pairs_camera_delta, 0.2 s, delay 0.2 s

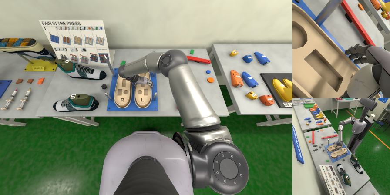R -20 -89 697, 1 37 93, 100 -2 0, 81, tips 13 -23 96, 18 100 97, 3 101 99, -11 101 95. Base. Head 0 66. Camera 1442, 0 -41 -91

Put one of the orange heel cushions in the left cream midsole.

position x=+18 y=-21 z=-43 rotation rx=+0.0 ry=-1.3 rz=-2.8 thumb thumb_x=+0 thumb_y=+1 thumb_z=+1 index index_x=+0 index_y=+0 index_z=+0 middle middle_x=+0 middle_y=+1 middle_z=+0 ring ring_x=+0 ring_y=+0 ring_z=+0 | base forward=+0 left=+0 turn_left=+0.0 | head pan=+0.1 tilt=-0.1
